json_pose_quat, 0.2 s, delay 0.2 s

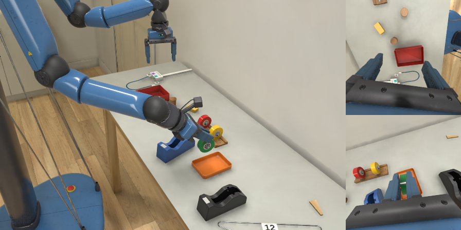R 614 -385 944, 78 11 -62, 14 -99 0, 18. L 553 41 1034, 3 -3 -100, -100 7 -3, 94. Base. Camera 296 -1162 1578, 21 80 -56, 97 -24 2
{"right": {"position": [0.614, -0.385, 0.944], "rotation": [0.032, -0.898, -0.062, -0.434], "gripper": 0.018}, "left": {"position": [0.553, 0.041, 1.034], "rotation": [0.001, 0.683, -0.730, 0.023], "gripper": 0.094}, "base": [0.000, 0.000, 0.000]}

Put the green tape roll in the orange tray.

{"right": {"position": [0.617, -0.388, 0.941], "rotation": [0.030, -0.898, -0.059, -0.434], "gripper": 0.000}, "left": {"position": [0.552, 0.041, 1.034]}}
